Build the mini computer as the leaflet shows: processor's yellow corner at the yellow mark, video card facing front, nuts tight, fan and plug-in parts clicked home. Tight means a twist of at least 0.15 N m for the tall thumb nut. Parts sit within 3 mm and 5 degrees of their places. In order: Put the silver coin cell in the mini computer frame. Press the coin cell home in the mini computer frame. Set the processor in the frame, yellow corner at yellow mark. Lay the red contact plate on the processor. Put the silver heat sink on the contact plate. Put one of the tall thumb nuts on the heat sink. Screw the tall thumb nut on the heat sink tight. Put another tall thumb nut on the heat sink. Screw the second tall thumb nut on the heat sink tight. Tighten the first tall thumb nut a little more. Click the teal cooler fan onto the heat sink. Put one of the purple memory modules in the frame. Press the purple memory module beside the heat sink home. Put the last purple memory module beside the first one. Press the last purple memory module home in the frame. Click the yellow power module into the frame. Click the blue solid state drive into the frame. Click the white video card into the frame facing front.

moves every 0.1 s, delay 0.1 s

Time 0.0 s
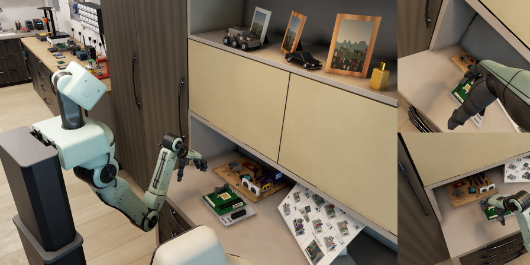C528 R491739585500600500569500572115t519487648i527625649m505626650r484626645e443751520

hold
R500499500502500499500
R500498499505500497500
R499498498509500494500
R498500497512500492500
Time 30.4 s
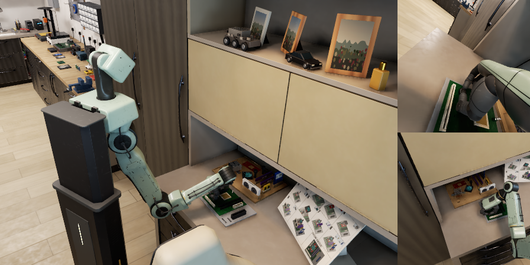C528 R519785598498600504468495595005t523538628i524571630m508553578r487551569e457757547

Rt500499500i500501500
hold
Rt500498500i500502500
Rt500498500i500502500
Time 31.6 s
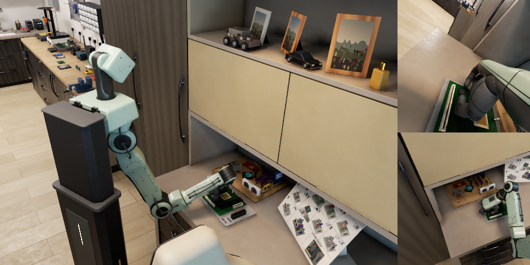C528 R519784598498600505468495595014t523533629i523580630m508552589r487548579e457757547

Rr500500501
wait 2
Rt500503499i500497500
Rt499505499i500495500
hold
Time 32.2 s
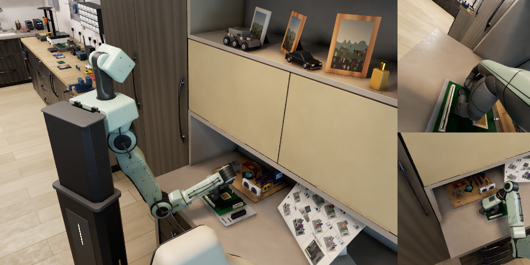C528 R519784598498600505468495595012t523534629i523578630m508552590r487548580e457757547

Rt500503500i501495500
Ri500495500
Ri500495500
Rt500502500i501495500
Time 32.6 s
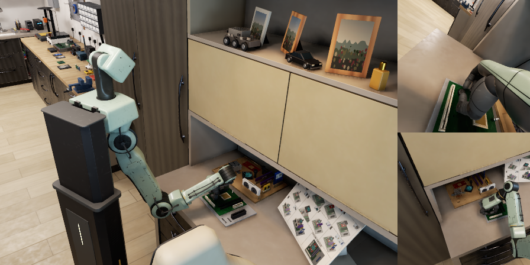C528 R519784598498600505468495595004t522538629i524571631m508552590r487548580e457757547

Rt500503500i501495500
Rt500504500i501495500
Rt500504500i500495500
Rt500504500i500496500
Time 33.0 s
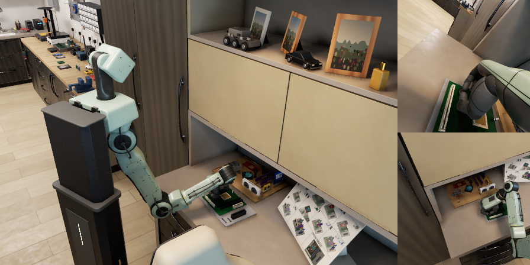C528 R519784598498600505468495595000t522542629i525566631m508552590r487548580e457757547

Rt500504500i500497500
R500501500t500504500
R500504500t500504500
R500506500t500505500
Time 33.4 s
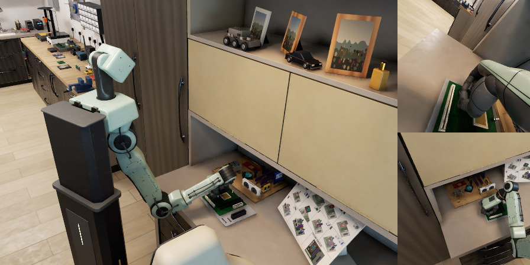C528 R519784598498600505468495595000t522546629i525563631m508552590r487548580e457757547

R500508500t500501499i500498499
R500509500t501503498i501495498m500500497r500500498
Rt501507496i502492496m500499496r500500496
R500507500i501492497
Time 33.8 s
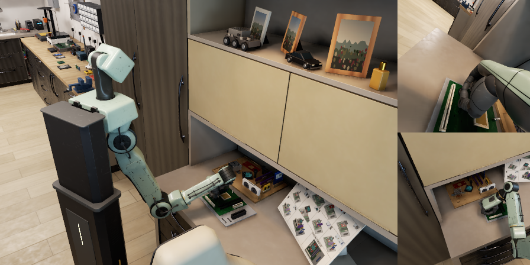C528 R520785598498600505468495595000t522547627i526562629m508552588r487548579e457757547

R499504499m500500496r500500496
R499501500i501493497m500500496r500500497
R500498500m500500496r500500497
R500496500m500500496r500501497
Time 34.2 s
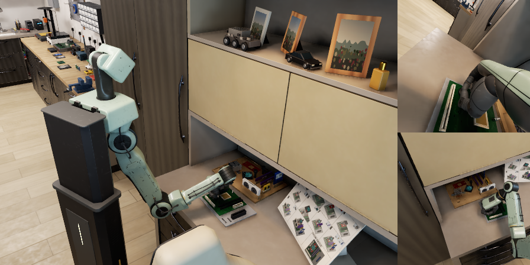C528 R520785598498600504468495595000t522547628i526561629m508552583r487548574e457757547

Rt501508497m500500496r500501497
Rm500500496r500501497
Rt501508496m500501497r500501497
Rm500501498
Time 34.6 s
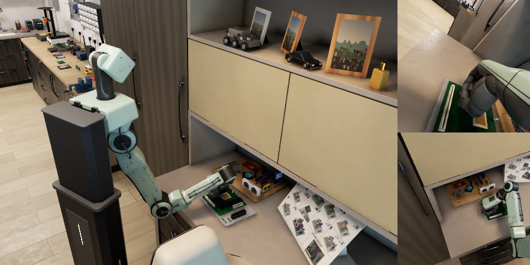C528 R520784598498600505468495595000t522548628i526561630m508552578r487550570e458757547

R500497500501500499500t501507497i501494497
R500489502502500496500t500498500i499504499m500500504r500499503
R503482505503499493500t500487501i498517501m500500507r500498508
R509478511505499489500t500481501i497522501m500500507r500497508
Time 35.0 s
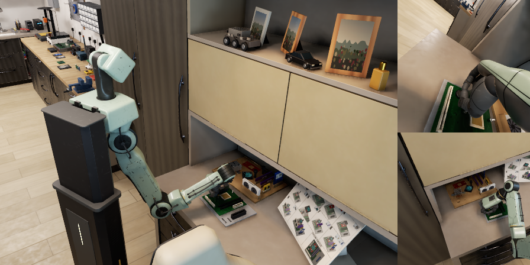C528 R520779599504600507467494594000t522544628i525567629m508552581r487549572e457757547

R518478516508498486500t500484501m500500505r500499507
R528480519509497485500t500492500m500500506r500501504
R535483520508497486500
R540487521508497489500
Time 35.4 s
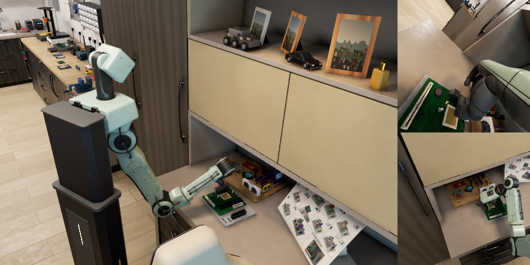C528 R533770607524595519462491592020t522529629i523584631m508552588r487549579e461755548

R543490521507496491500
R545493520505496492500
R546496519503496494500
R545500518501495497500
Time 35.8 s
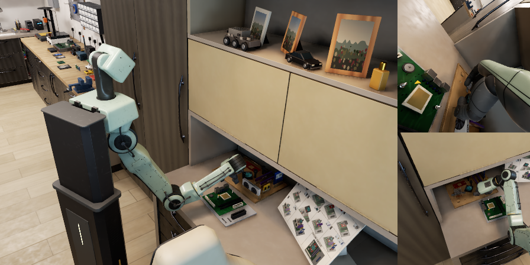C528 R550767616532591527456489589020t522529629i523584631m508553589r487549579e471750551

R543503516499495499500
R536506512498496501500
R530508509496496501500
R526509507495496502500
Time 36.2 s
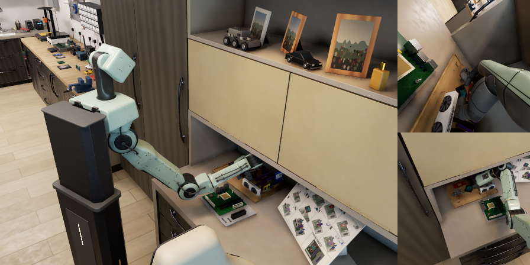C528 R569770623529592527449491585020t522529629i523584631m508553589r487549579e491735558

R522510505495497503500
R516513503495498503500
R511515501495498503500
R510515501495497503500
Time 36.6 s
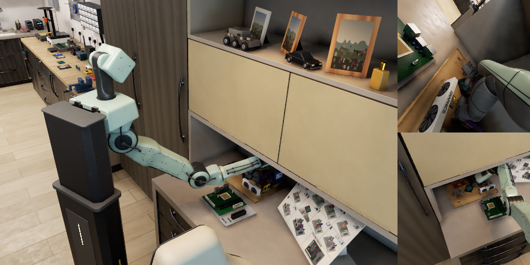C528 R576775624523595521446494584020t522529629i523584631m508553589r487549579e502723562

R507515500496498502500
R503515500
R500512499499500500500
R500504500
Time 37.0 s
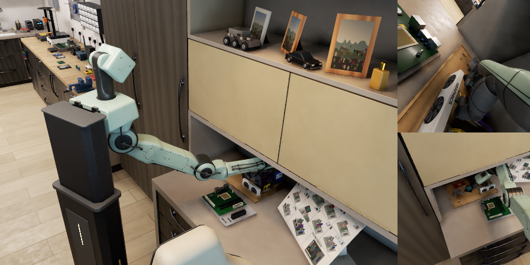C528 R578781624521596518444496583020t522529629i523584631m508553589r487549579e506716564

hold
hold
hold
hold
hold
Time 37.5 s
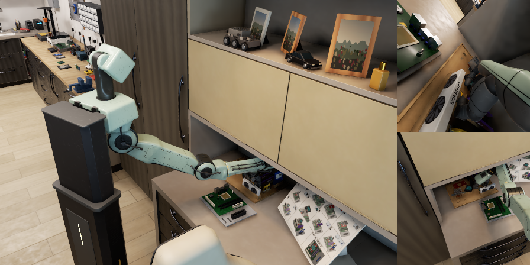C528 R578782624521596518444497583020t522529629i523584631m508553589r487549579e506716564

hold
R501506501500498500500
R502513502501496500500
R502513501501497500500
R501510500
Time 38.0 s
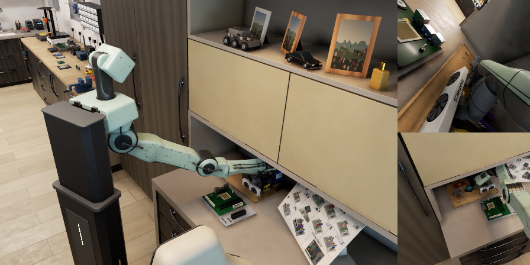C528 R578786624520596520441496580020t522529629i523584631m508553589r487549579e510709565

R499505500
R499501500
hold
hold
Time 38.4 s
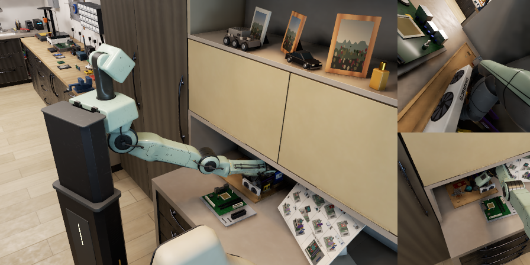C528 R578788624520596520441496580020t522529629i523584631m508553589r487549579e510708566

Rt500502500i500498500
Rt500501500i500499500
Rt500503499i500497499m500500499r500500499
Rt500500499i500499500m500500501r500500501
Rt500499500r500500501
Rt500501500i500498500m500500499r500500499
Rt500500501i500499500m499500500r500499500
hold
Rt500502499i500497499m500500499r500500499
Rt500501500i500499500m500500501r500501500
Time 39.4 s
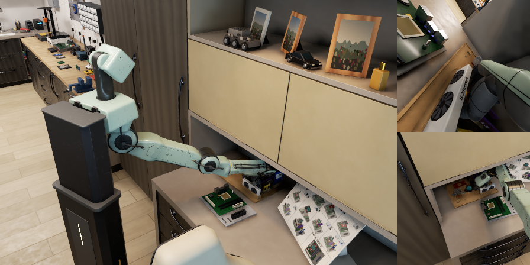C528 R578787624520596520441496581015t522532629i523579630m508552590r487549579e511708566

Rt500501500i500499500m500500501
Rt500501500i500501500m500500501r500500501
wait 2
R500500500
R500501500
hold
R500501500
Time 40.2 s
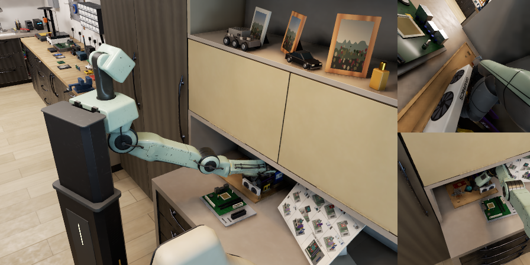C528 R578788624520596520441496580014t522533628i523580630m508552590r487549580e511708566

hold
hold
hold
R500501500
hold
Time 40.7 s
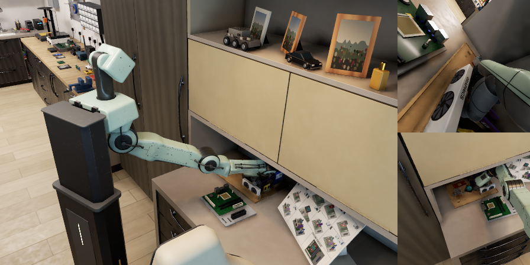C528 R578788624520596520441496580014t522533628i523580630m508552590r487549580e511707566

Rt500499501
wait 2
Rt500503501i500497501
Rt500504500i500495500
Rt500501500i500499500
Rt500502499i500498498m500500499r500500499
Rt501504498i501495497m500499496r500500496
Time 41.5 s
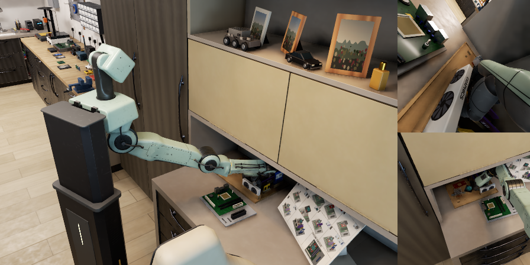C528 R578788624520596520441496581013t522534629i523580631m508552590r487549580e511707566

Ri501495498
Rm500500496r500500496
Rm500500496r500500497
Rm500500496r500500497
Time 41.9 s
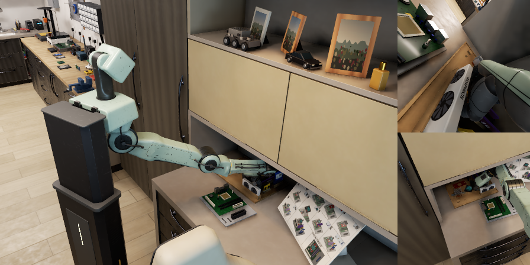C528 R578788624520596520441496581013t522534628i523580631m508552584r487549575e511707566

Rm500500496r500500497
Rm500500496r500501497
R500499500
R500495500m500501497r500501497
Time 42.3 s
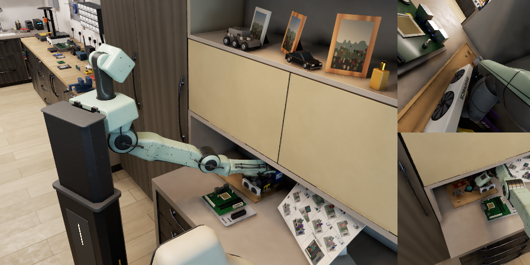C528 R578788624520596520441496581013t522534628i523580631m508552580r487549571e511707566

R499489501t500504499
R497484502500501500500i500498499m500501498r500501498
R496481503501502500500t500502500i500498500m500501498r499501498
R495482503501502499500t500498502i500500502m500500513r500498511
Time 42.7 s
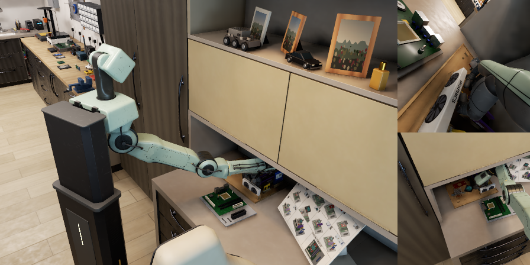C528 R577782625521596520442496581006t523538627i524575629m508553576r487551568e507715565

R497489502t500501502i500497502m500499513
R499497501t499503501i500496501
Rt500504500i501495500
R500500500t500504500i501495500
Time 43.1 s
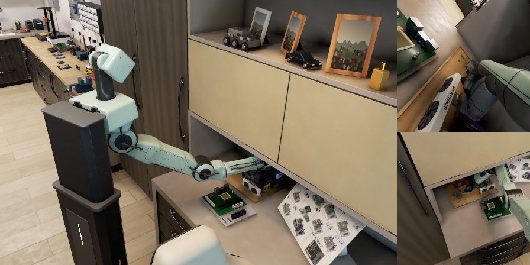C528 R577779625521596520443496582002t522540629i524571631m508552589r487548579e505718564

Rt500499500i500501500
Rt500495500i499507500
Rt500491501i498511500
Rt500491502i498510500
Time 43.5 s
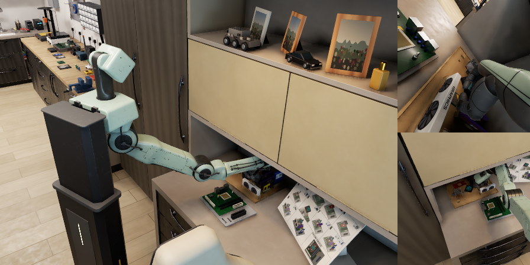C528 R577779625521596520443496582006t522538629i524574631m508552589r487548580e505718564

Rt500494500i499506500
hold
hold
hold
R503505498499500500500
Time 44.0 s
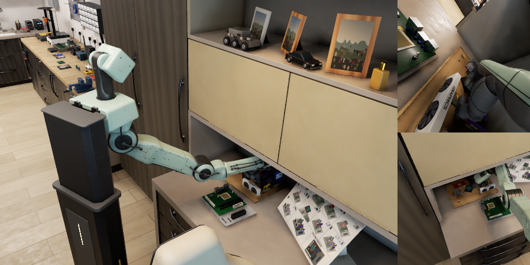C528 R577779625521596520443496582017t522531629i523582631m508552589r487548580e505718564

R505510497499500501500
R504514497
R502517498
R500515500
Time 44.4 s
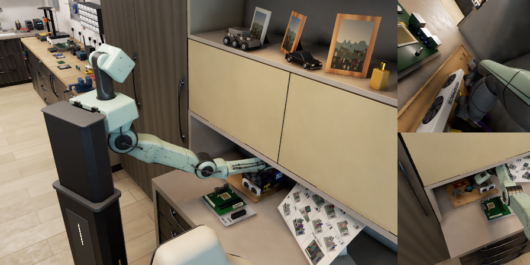C528 R578784624520596519443496582017t522531629i523582631m508552589r487548580e508713565

R500509501
R500505500
hold
R500500500
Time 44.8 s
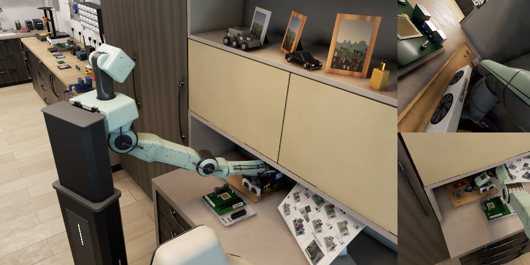C528 R578788624520596519443496582017t522531629i523582631m508552589r487548580e509711565

hold
Rt500502500i500498500
Rt500502499i500498499
Rt501504498i501496498m500500497r500501497
Rt500500499i500499500m500500501r500501500
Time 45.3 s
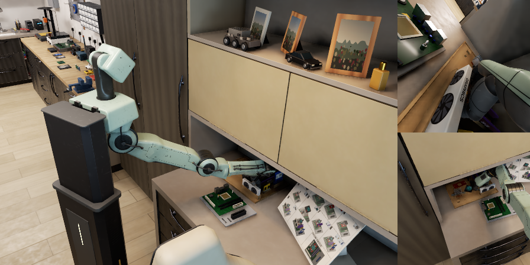C528 R578788624521596519443496582014t522533629i523580630m508552589r487548579e509711565

Rt500501500i500498500m500501500
Rt500502500i500497500m500500497r500500497
Rt500499501i500500501m500500501r500499501
R500500500499500500500t500500501i500501501
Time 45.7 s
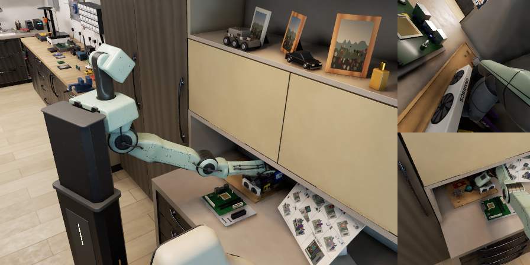C528 R578788624521596519443496582011t523534628i523578630m508552587r487549577e509711565

R500500501i500501500
hold
hold
hold
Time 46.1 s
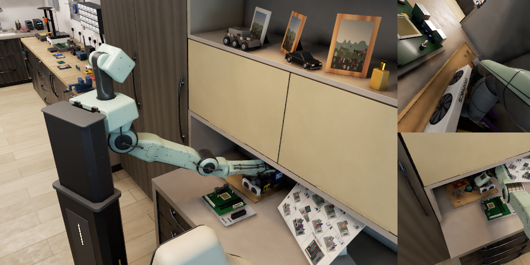C528 R578788625521596518443497582012t523534629i523579630m508552590r487548580e509710566

hold
R500501500
hold
R500501500
hold
Rt500499500
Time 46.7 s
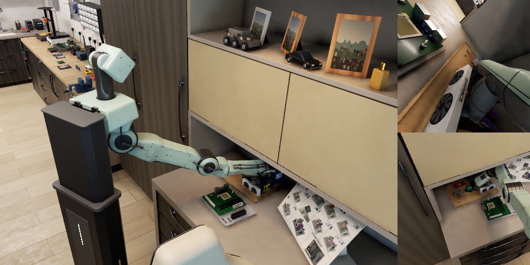C528 R578788624521596518443497582012t522535629i523579630m508552590r487548580e509710566

Rt500501500i500499500
Rt500505500i501495500
hold
Rt500500499i500499500
Rt500503498i500497498m500500498r500501498
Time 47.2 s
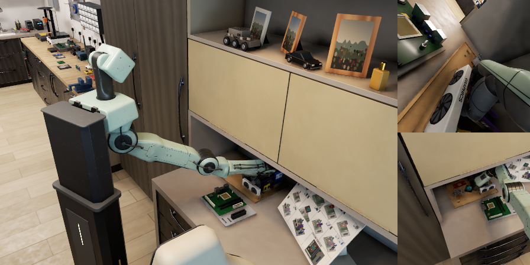C528 R578788624521596518443497582011t523535630i524578631m508552590r487548580e509710566

Rt500504497i500496497m500499496r500500496
hold
Rm500500496r500500496
Rm500500496r500500497
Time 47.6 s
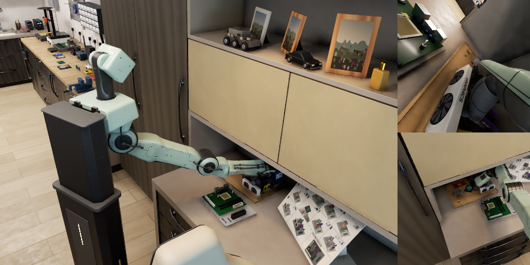C528 R578788624520596518443497582011t522535628i523578630m508551586r487548576e509710566

Rm500500496r500500497
Rm500500496r500501497
R499499500
R497494502500499500500m500500496r500501497
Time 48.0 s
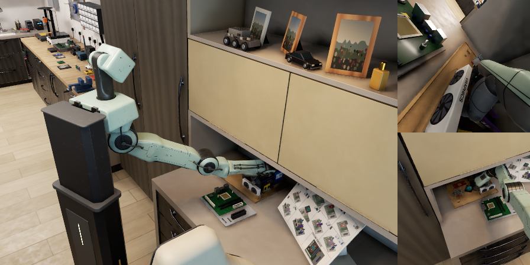C528 R578788624520596518443497582011t522535628i523578630m508552581r487549572e509710566

R494488506
R489484514m500501497r500501497
R484485520t500502500i500499500
R484489522500504500500t500497502i500501502m500500512r500498511
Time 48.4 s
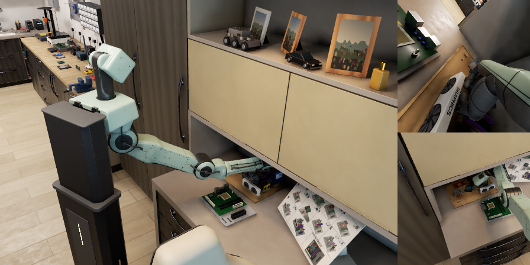C528 R575783629520596518442497582005t523539627i524574628m508552577r487550569e505716566

R490494514t500500502i500498502m500500513
R496499505t500502502i500497502r500499509
Ri500496500
Rt500504500i501495500
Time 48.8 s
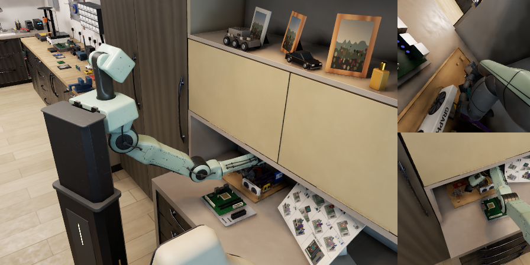C528 R571781633521596517445497584003t523540629i524572631m508553589r487548580e500722568

R500499500t500498500i500503500
Rt500494500i499508500
Rt499490501i498511500
Rt500492501i499508500
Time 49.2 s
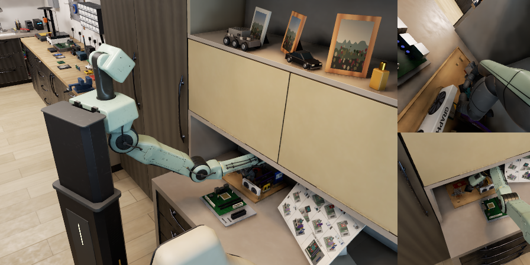C528 R571780633521596518445497584011t522535629i523578631m508553590r487548580e500722568

Rt500496500
hold
hold
hold
R500492500500503500500
